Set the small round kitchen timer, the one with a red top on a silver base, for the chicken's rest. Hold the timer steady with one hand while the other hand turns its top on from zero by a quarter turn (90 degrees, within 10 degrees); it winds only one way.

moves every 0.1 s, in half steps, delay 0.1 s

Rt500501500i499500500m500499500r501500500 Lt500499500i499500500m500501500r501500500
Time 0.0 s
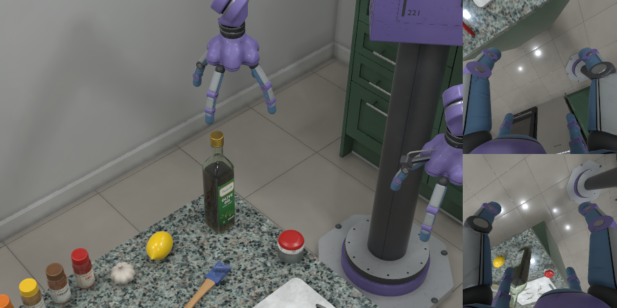C542 R493780622500600500585500447195t500390679i609500679m500609679r391500679 L608791536500600500415500553195t500610679i610500679m500390679r390500679

R496494494496498498500t500512500i488500500m500488500r512500500 L500502500501500503500t500488500i488500500m500512500r512500500
R491486482492496494500 L501504498502500505500i488500500m500512500r512500500
R480470462484492488500t500510499i489500499m500489499r511500499 L502508496504500511500t500490500i489500500m500511500r511500500
R470454442473486483500t500506499i490500499m500490499r510500499 L501512494506502516500t500494500i489500500m500511500r511500500
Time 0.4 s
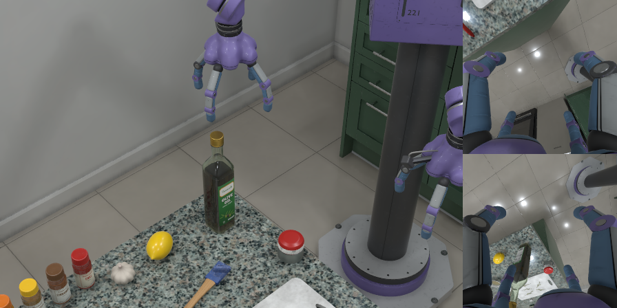C542 R491777618505600494587493451174t500403679i597500679m500597679r403500679 L608792535496600501415496553175t500598679i597500679m500403679r403500679

R463442429464484478500t500505500i489500500m500489500r511500500 L500514491506502520500t500495500i489500500m500511500r511500500
R458440425458484476500t500505500i488500500m500488500r512500500 L497514492506502520500t500495500i489500500m500511500r511500500
R456440424456486477500t500507500i487500500m500487500r513500500 L499514493507502523500t500493500i489500500m500511500r511500500
R457442422452488480500t500508500i488500500m500488500r512500500 L499514493507502523500t500492500i489500500m500511500r511500500
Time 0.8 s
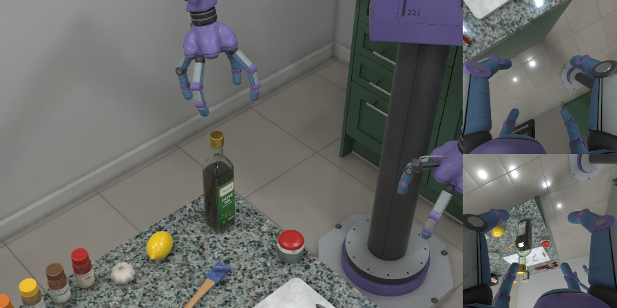C542 R484764602523592469588467467152t500410679i582500679m500582679r418500679 L607795534481598506418481553154t500590679i584500679m500416679r416500679

R458442425448490480500t500509500i488500500m500488500r512500500 L499514493507502523500t500492500i489500500m500511500r511500500
R461446428445492481500t500509500i488500500m500488500r512500500 L495516496506502525500t500491500i489500500m500511500r511500500
R465448430444494482500t500509500i488500500m500488500r512500500 L497516496504502524500t500491500i488500500m500512500r512500500
R471450431442496483500t500510500i488500500m500488500r512500500 L497516496504502524500t500491500i488500500m500512500r512500500
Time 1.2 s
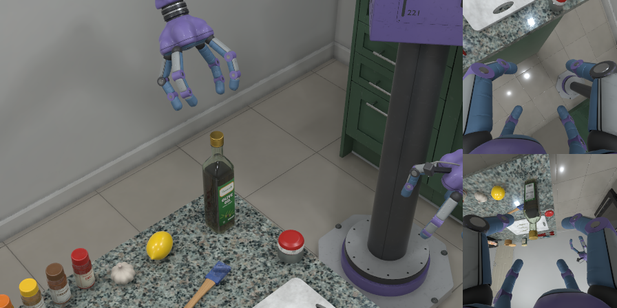C542 R476750584538567436583445492123t500423679i566500679m500566679r434500679 L606798533463592511424463554125t500577679i568500679m500432679r432500679

R473454436442500486500t500510500i495500500m500495500r505500500 L497518496505502522500t500491500i488500500m500512500r512500500
R476460442444502487500t500511500i495500500m500495500r505500500 L495516497505500522500t500490500i490500500m500510500r510500500
R483462448446504488500t500512500 L496516500506500520500t500489500i495500500m500505500r505500500
R486468451450506489500t500501500i496500500m500496500r505500500 L498516499504500520500t500488500i496500500m500504500r504500500
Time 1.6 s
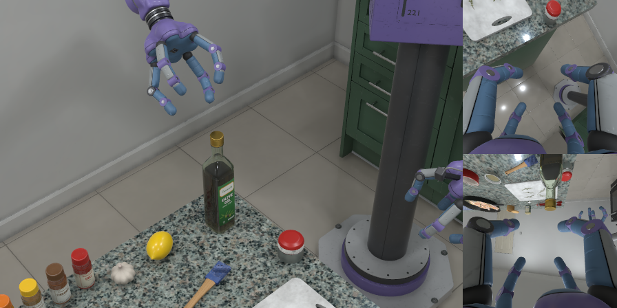C542 R472742573542539418579439512105t500436679i560500679m500560679r440500679 L605801533450586514430451553104t500566679i558500679m500442679r442500679

R487472452453508491500t500508499i484500497m500484497r516500497 L494514499502502519500t500498499i496500499m500504499r504500499
R488474455455512492500t500504499i495500499m500495499r505500499 L496516500503502517500t500491498i484500496m500516496r516500496
R487478456455516492500t500515497i485500496m500485496r514500496 L496514500503500517500t500495499i495500499m500505499r505500499
R487480456455518492500t500500501i508500502m500508502r492500502 L496516500502500519500t500487498i486500497m500514497r514500497
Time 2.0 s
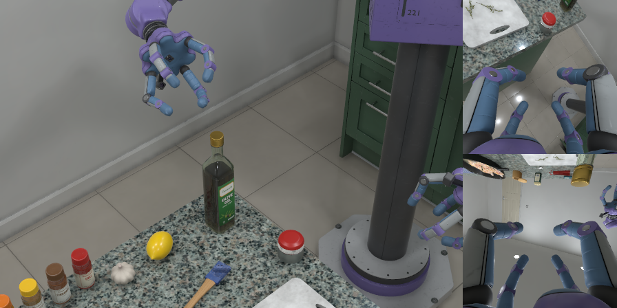C542 R468734563535504407577442527081t500447677i547500676m500547676r453500676 L603804533439577516439440552083t500555678i548500677m500452677r452500677

R489482448455524492500i509500502m500509502r491500502 L493518501501500521500t500500501i508500502m500492502r492500502
R493482444454528494500 L492518503503500521500i509500502m500491502r491500502
R499482442456532495500 L494518504503500521500
R501484441461536495500 L494518504502500523500
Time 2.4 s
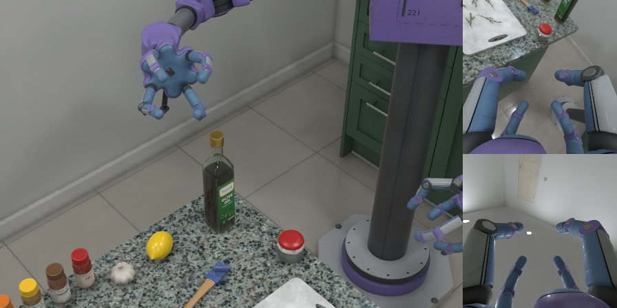C542 R466730553519477405580447529097t500441679i558500679m500558679r442500679 L601807533429568518447432551090t500555679i554500679m500446679r446500679

R509484438468540494500 L494518504502500523500
R518484440473542492500 L496518505503500521500
R522484444479540492500 L496516505501500521500
R524490449488536492500 L494516504502498519500
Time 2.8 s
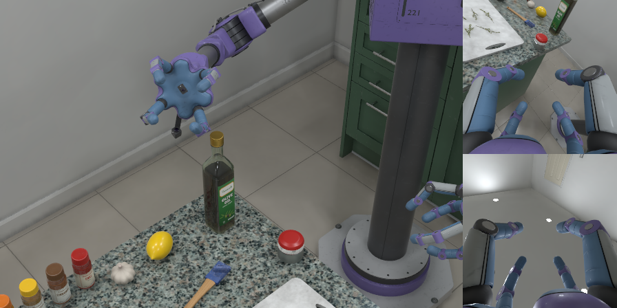C542 R467726540488457410584448514097t500441679i558500679m500558679r442500679 L600811534418554519460423550091t500556679i555500679m500445679r445500679

R525492452494534493500 L494510504501498516500
R528498451500536491500 L495512506501498516500
R534508447508542488500 L495514506501498521500
R543520447516544485500 L495518506502498523500
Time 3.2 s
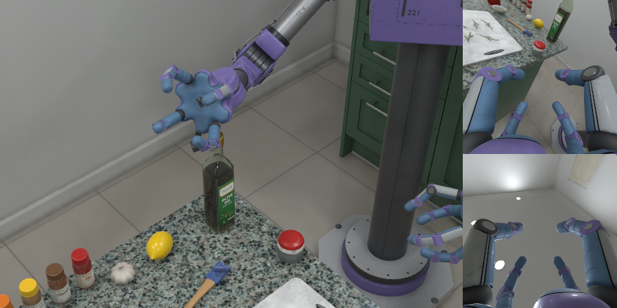C542 R471727531465460416582443493097t500441679i558500679m500558679r442500679 L598813535412545518469419549091t500556679i555500679m500445679r445500679

R550534451526542483500 L493518506502498523500
R552548456535536481500 L491518509500498522500
R553558463543528480500 L492518512500496522500
R553564472547520480500 L493518510501496525500
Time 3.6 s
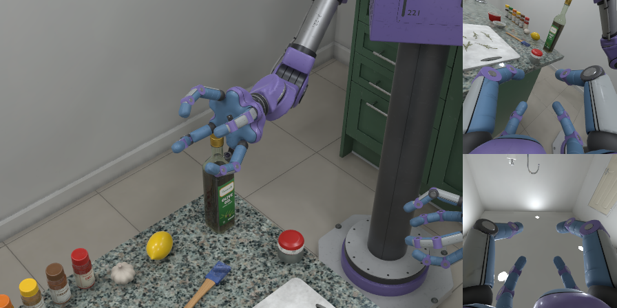C542 R480737522440485421569440459097t500441679i558500679m500558679r442500679 L596816537406529517482414548091t500556679i555500679m500445679r445500679

R551568480550512479500 L493518510501496525500
R548572487552504478500 L492518512502494523500
R543574494554498479500 L491518514500494522500
R543574498554492479500 L491516514500494522500
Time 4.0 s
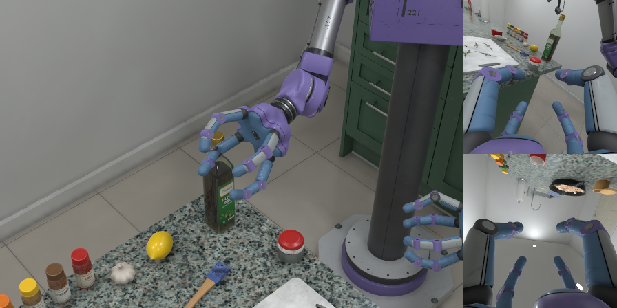C542 R490754519437523425559451436097t500441679i558500679m500558679r442500679 L595819539402512513495412546091t500556679i555500679m500445679r445500679

R543574503552488478500 L492516512500494522500
R542576509551484480500 L493516514500494522500
R541576513551480480500 L493516514500494522500
R541578517551478480500 L492518516502494523500
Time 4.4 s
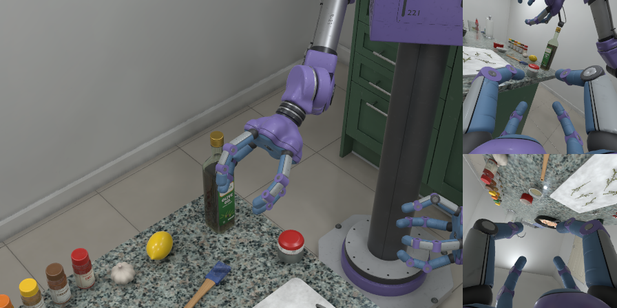C542 R500772521451557434561469427097t500441679i558500679m500558679r442500679 L593822542400496509508412546091t500556679i555500679m500445679r445500679

R542578520551478480500 L492518516502492523500
R541580522549478481500 L492516516500490522500
R542582524549478481500 L492516516500490522500
R542584529549480481500 L492514516501490521500
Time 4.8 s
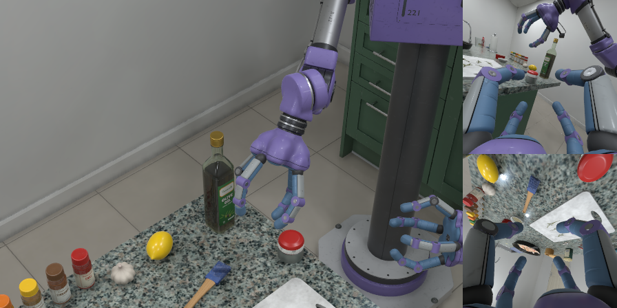C542 R510790526470583453570486430097t500441679i558500679m500558679r442500679 L592825545402480503519414547091t500556679i555500679m500445679r445500679

R543584531547480480500 L492516516501490521500
R544582534547478480500 L491514518501490521500
R544582534545480479500 L491516518501490521500
R540576532541482479500 L492514516500490518500
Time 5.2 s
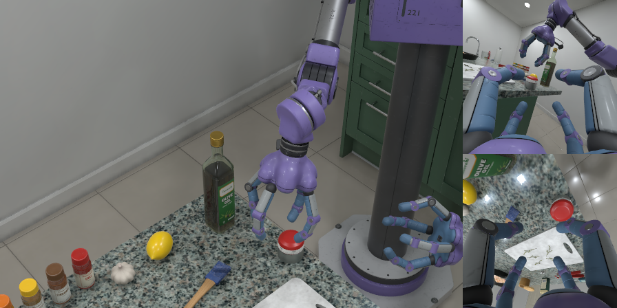C542 R520808534488597481579498439097t500441679i558500679m500558679r442500679 L590827549406465495528417547091t500556679i555500679m500445679r445500679

R535564530533484482500 L494512513502490514500
R526548525525488485500 L495508511501492512500
R518532518516492490500 L497504507500496509500
R509518509507496494500 L498502504500498504500
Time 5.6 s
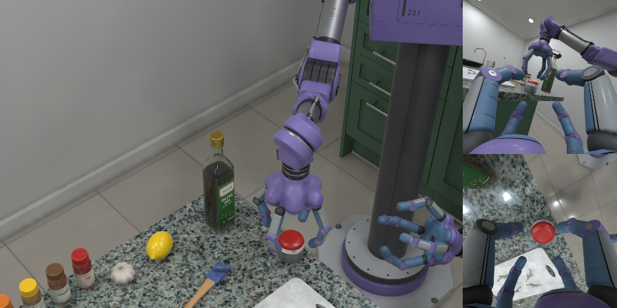C542 R526819540499600499585500447097t500441679i558500679m500558679r442500679 L589829551410457490533419549091t500556679i555500679m500445679r445500679

R505506504504498497500 L499500502
R501502503
hold
hold
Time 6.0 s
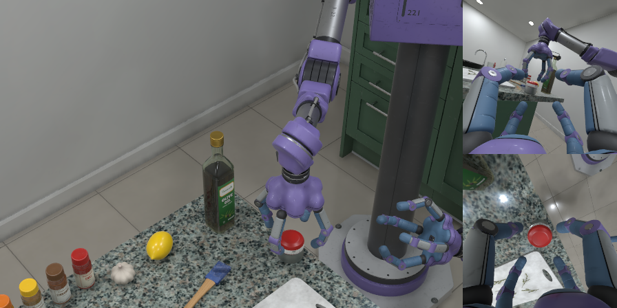C542 R527820541500600500585500448097t500441679i558500679m500558679r442500679 L589829551411457489533419549091t500556679i555500679m500445679r445500679

R499506502t500504500i496500500m500496500r504500500
R500516504t500505500i495500500m500495500r505500500
R498526508t500505500i495500500m500495500r505500500
R497530505t500505500i495500500m500495500r505500500
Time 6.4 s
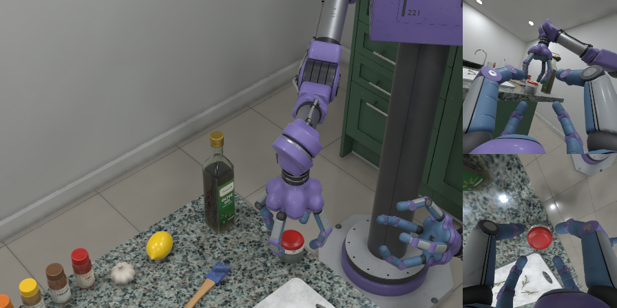C542 R527823542500600500585500448088t500446679i554500679m500554679r446500679 L589829551411457489533419549091t500556679i555500679m500445679r445500679

R498532504t500505500i495500500m500495500r505500500
R499528502t500505500i495500500m500495500r505500500
R500520500t500505500i495500500m500495500r505500500
R500512500t500505500i495500500m500495500r505500500
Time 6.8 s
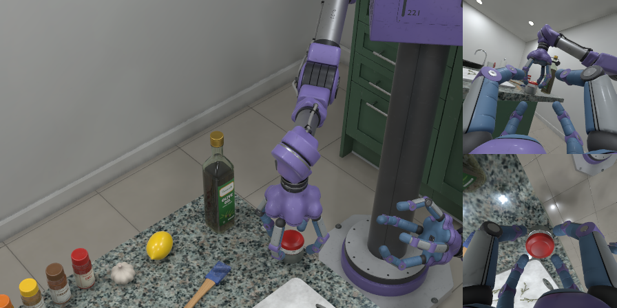C542 R526828542500600500585500448076t500452679i548500679m500548679r452500679 L589829551411457489533419549091t500556679i555500679m500445679r445500679

Rt500505500i495500500m500495500r505500500
Rt500505500i495500500m500495500r505500500
Rt500505500i495500500m500495500r505500500
Rt500505500i495500500m500495500r505500500
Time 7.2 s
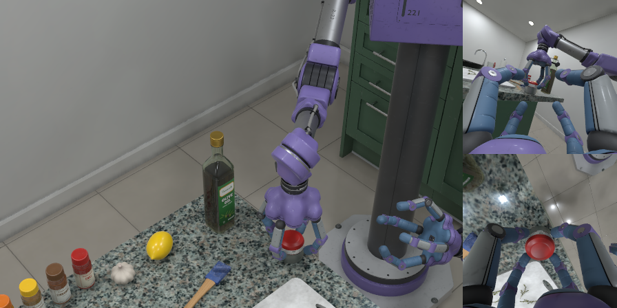C542 R527829542500600500585500448062t500460679i542500679m500542679r458500679 L589829551411457489533419549091t500556679i555500679m500445679r445500679

Rt500505500i495500500m500495500r505500500
Rt500501500i495500500m500495500r505500500
Ri500500499m500499500r505500500
Rt500509497i489500496m500489496r511500496
Rt500519492i476500489m500476489r523500489
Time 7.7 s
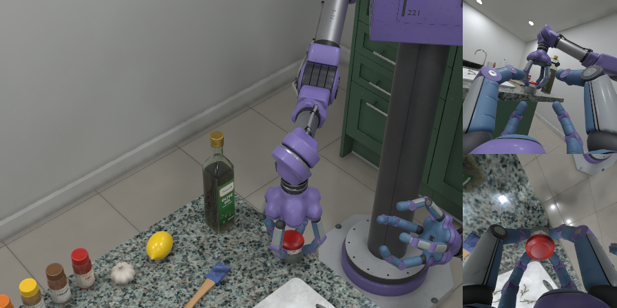C542 R527829542500600500585500448057t500461679i540500679m500539679r462500679 L589829551411457489533419549091t500556679i555500679m500445679r445500679

Rt500526487i464500481m500465481r534500481
Ri465500482m500466482r533500482
Rt500524488
Ri466499483
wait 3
R501498498
hold
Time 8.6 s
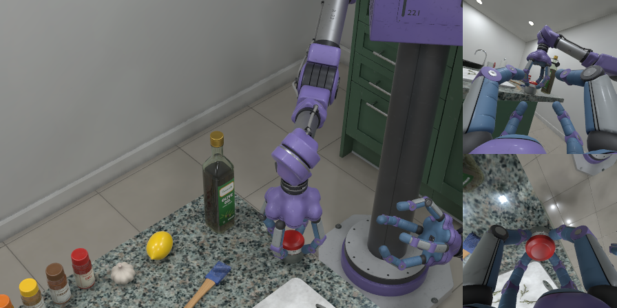C542 R527829542500600500585500448054t500464678i538501678m500538678r464500678 L589829551411457489533419549091t500556679i555500679m500445679r445500679

R500498500
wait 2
R500482500
R501462498
R504430495499502493500
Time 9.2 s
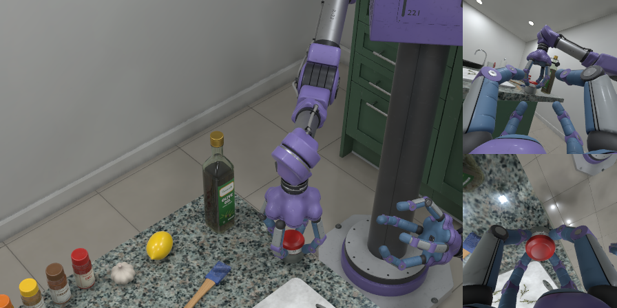C542 R527827542500600500585500448054t500464678i538501678m500538678r464500678 L589829551411457489533419549091t500556679i555500679m500445679r445500679

R510404494500502487500
R516392490500502476500
R527396486500502467500
R539412488500500458500
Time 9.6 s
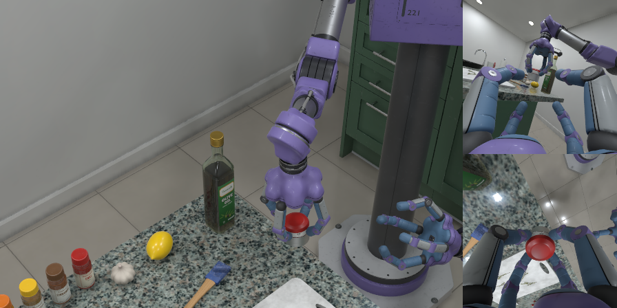C542 R530808540513599500584489446054t500464678i538501678m500538678r464500678 L589829551411457489533419549091t500556679i555500679m500445679r445500679

R553430492501500452500
R561456498503498446500
R570478502505498443500
R575498505507498443500
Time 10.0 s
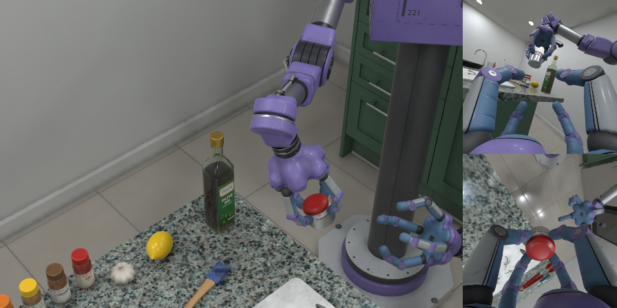C542 R545794539550586502573458446054t500464678i538501678m500538678r464500678 L589829551411457489533419549091t500556679i555500679m500445679r445500679

R574512508510500443500
R572528512511500443500
R567544518513500444500
R560568524513500453500
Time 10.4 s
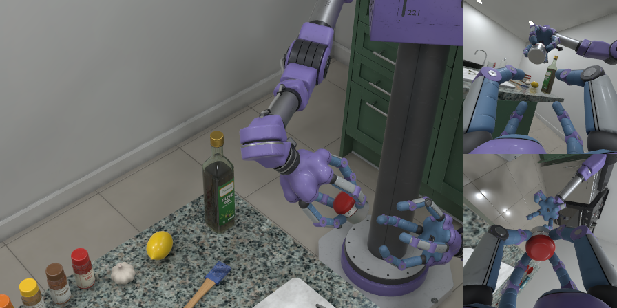C542 R559798541577564507556439443054t500464678i538501678m500538678r464500678 L589829551411457489533419549091t500556679i555500679m500445679r445500679

R548584529512500466500
R533586529509500480500
R518574522505500489500t500523489i467498483m502466482
R509550513503500495500
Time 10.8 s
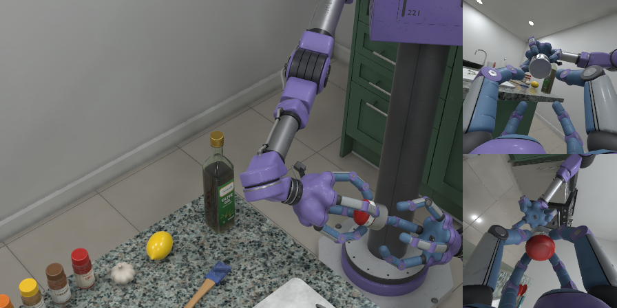C542 R568813547589545511542433438054t500464678i538501678m500538678r464500678 L589829551411457489533419549091t500556679i555500679m500445679r445500679

R506532507
R501514503500502500500
hold
hold
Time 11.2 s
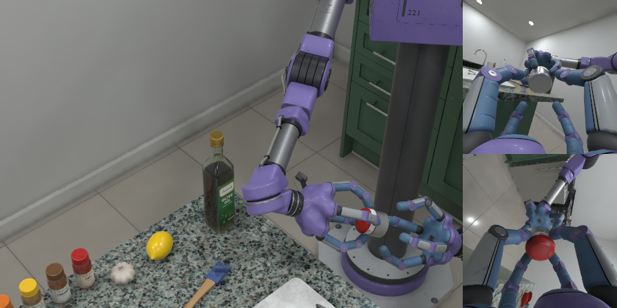C542 R569819548589544511540433438054t500463678i538500678m500538678r464500678 L589829551411457489533419549091t500556679i555500679m500445679r445500679

hold
L494496499t500495500i495500500m500505500r505500500
L483490499
L472484498t500495500i495500500m500505500r505500500
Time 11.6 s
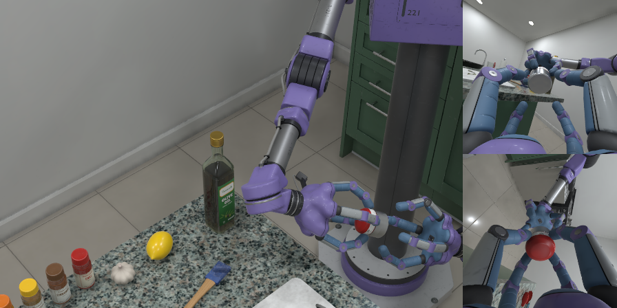C542 R569819548589544511540433438054t500463678i538500678m500538678r464500678 L587828551411457489533419549083t500551679i551500679m500449679r449500679

L464480496t500495500i495500500m500505500r505500500
L464480496t500495500i495500500m500505500r505500500
L470482497t500495500i495500500m500505500r505500500
L481490498t500495500i495500500m500505500r505500500
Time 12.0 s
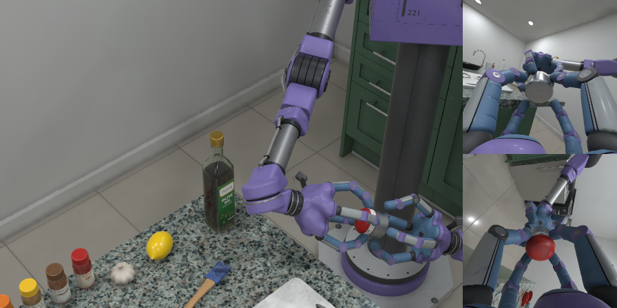C542 R569819548589544511540433438054t500463678i538500678m500538678r464500678 L580824550411457489533419549072t500546679i546500679m500454679r454500679

L487494498t500495500i495500500m500505500r505500500
Lt500495500i495500500m500505500r505500500
L497498501t500495500i495500500m500505500r505500500
Lt500495500i495500500m500505500r505500500
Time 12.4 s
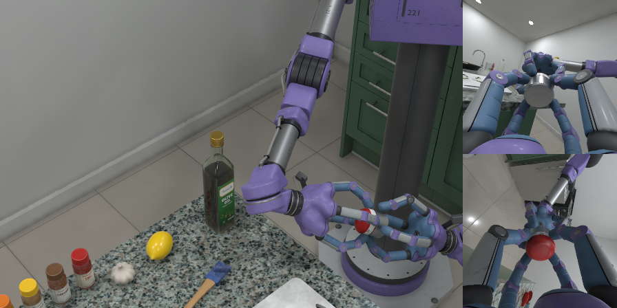C542 R569819548589544511540433438054t500463678i538500678m500538678r464500678 L579823550411457489533419549061t500539679i541500679m500459679r460500679

Lt500495500i495500500m500500499r505500500
Lt500499500i499500500m500502499r501500500
Lt500491496i485500494m500516494r514500494
Lt500483491i473500487m500530487r527500487
Lt500477488i465500481m500537481r535500481
Lm500536482r534500482
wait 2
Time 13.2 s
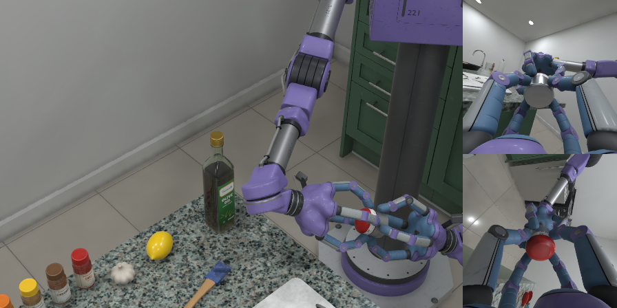C542 R569819548589544511540433438054t500463678i538500678m501538678r464500678 L579823550411457489533419549055t500535678i538500678m500461678r463500678

R500498500511504501500
R500498500523510502500m500466482r532498482
R500500500542520504500
R500500500559530506500
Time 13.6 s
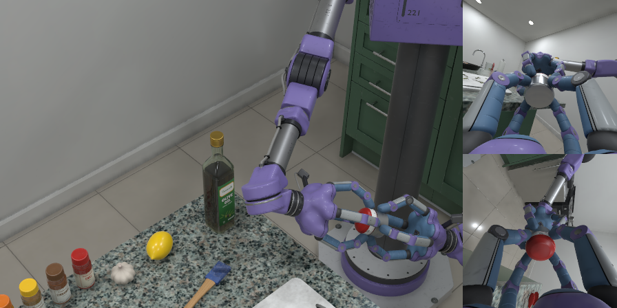C542 R569819548589544511536446424054t500463678i538499678m501537678r464501678 L579823550411457489533419548055t500535678i537499678m499461678r463501678

R500498500569534508500 Li467501483r533498483
R499498502574536508500
R499498502574536508500i466500483r532498483
R500500500574536508500
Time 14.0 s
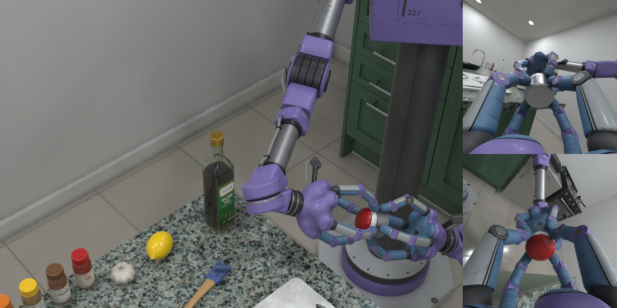C542 R569819549589543511512501401054t500463678i538500678m501537678r464500678 L579823550411457489533419548055t500535678i537499678m499461678r463501678

R500498500575536509500
R500498500574536508500
R500498500567534508500 Lm502535482r533497482
R500498500559528506500
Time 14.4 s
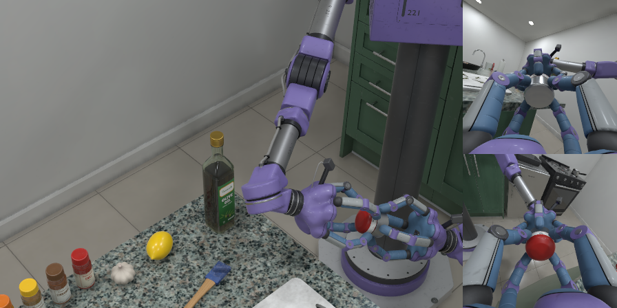C542 R569819549589543511486549414054t500463678i538500678m501537678r464500678 L579823550411457489533419548055t500535678i537499678m499461678r463501678

R500498500542520504500
R500498500525512503500
R500498500513506502500
hold
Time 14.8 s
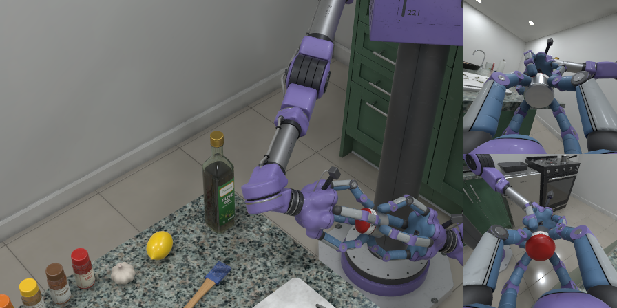C542 R569819549589543511479562425054t500463678i538500678m501537678r464500678 L579823550411457489533419548055t500535678i537500678m499461678r463501678

R500498500
hold
Li467501483r533496483
L502502501t500489496i482501493m501519493r518498493
Lt500501500i499500500m500501500r501500500
Rt501523489i466501483m499466483r532497483 L504502502t500502500i502500500m500498500r498500500
Lt500504500i504500500m500496500r496500500
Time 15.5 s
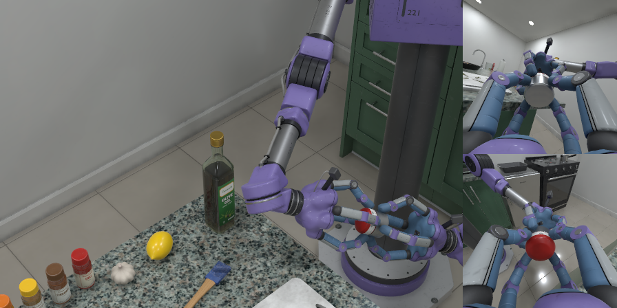C542 R569819549589543511479562425054t500463678i538500678m500537678r464500678 L579823550411457489533419548059t500538678i540500679m499459679r461501679

L506504501t500510500i510500500m500490500r490499500
L513508500t500522500i522500499m500480500r479499500
R496496498 L526514501t500518500i517500500m501484500r483499500
R492486498 L540522504r489500500
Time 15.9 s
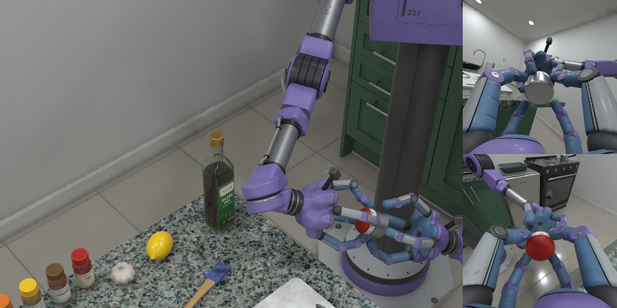C542 R569819549589543511479563425054t500463678i538501678m499538678r464500678 L582825550411457489533419549094t500557679i557500679m500443679r444500679

R486464491498498504500 L542524504
R485440486498496508500 L531516504
R479418479496496518500t501523489i467499483m501466482 L517508501
R468410474492496531500
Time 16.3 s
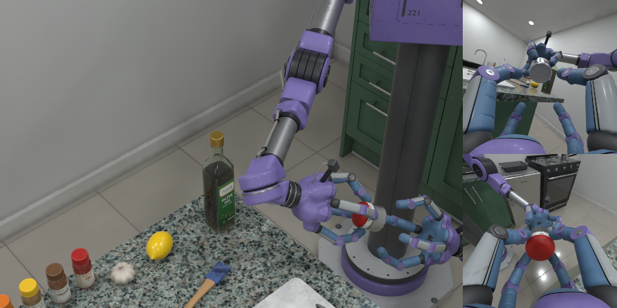C542 R566808546586549512476560424054t500463678i538501678m499537678r464500678 L589829551411457489533419549100t500559678i560500679m500440679r441500679

R456420472487496541500
R446442474484496548500
R437468479485498550500
R432482481486498553500
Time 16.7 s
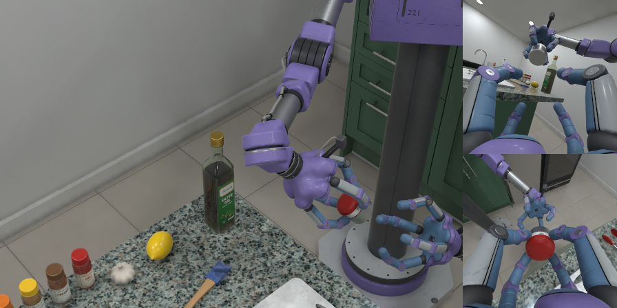C542 R554796540565576507461541418054t500463678i538501678m500537678r464500678 L589829551411457489533419549100t500559678i560500679m500440679r441500679

R431494487488498554500
R430502493490498555500
R434518500492498554500
R437538506496498551500
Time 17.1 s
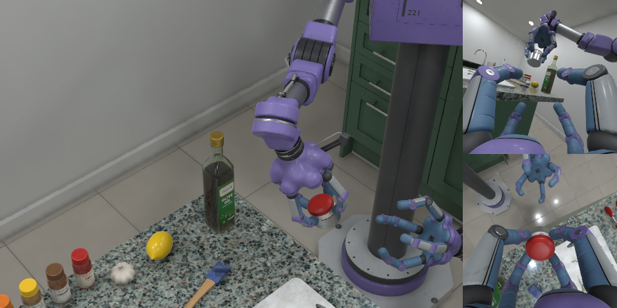C542 R538797538531595501451517415054t500463678i538501678m500537678r464500678 L589829551411457489533419549100t500559678i560500679m500440679r441500679

R448564511498500546500
R461588517499502535500
R474598517500502524500t501523489i466498483m502467483r532499483
R485594513501500516500
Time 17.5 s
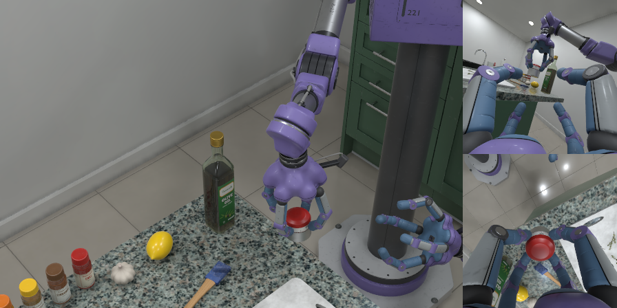C542 R528813541505600500448502415054t500463678i538500678m500537678r464500678 L589829551411457489533419549100t500559678i560500679m500440679r441500679

R494580508500500509500
R498564504500500504500
R499546502
R500528500
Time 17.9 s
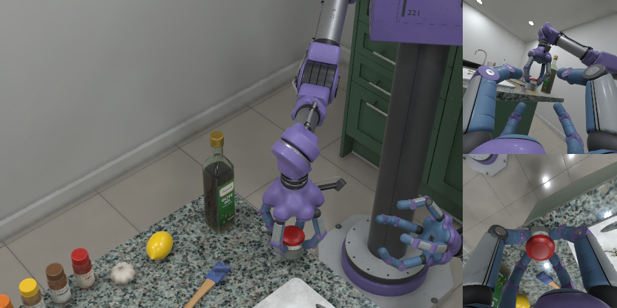C542 R527827542500600500448501415054t500463678i538500678m500537678r464500678 L589829551411457489533419549100t500559678i560500679m500440679r441500679

R500514500
hold
hold
hold
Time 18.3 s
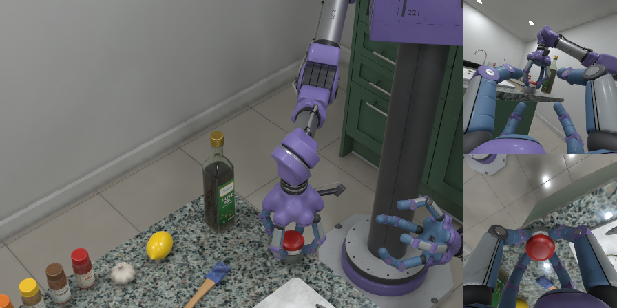C542 R527829542500600500448500415055t500463678i538500678m500538678r464500678 L589829551411457489533419549100t500559678i560500679m500440679r441500679

Rt500512495i482499493m501482493r517499493
Rt500499500i499500500m500499500r501500500
R500498500t500498500i502500500m500502500r498500500
R500494500t500497500i504500500m500504500r496500500
R500488500t500490500i510500500m500510500r490500500
R500476500t500477500i522500500m500523500r477500500
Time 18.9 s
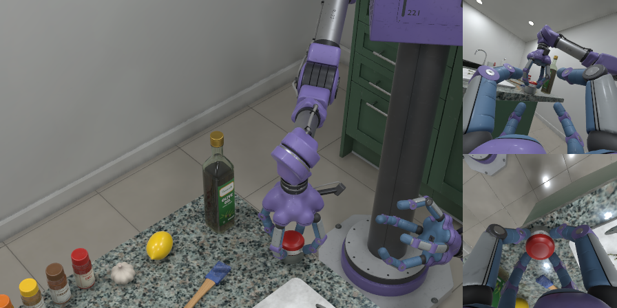C542 R527827542500600500448500415071t500454679i546500679m500545679r456500679 L589829551411457489533419549100t500559678i560500679m500440679r441500679

R500452500t500477500i522500500m500522500r477500500
R500428500t500486500i515500500
R500416500
R499418502500500500500
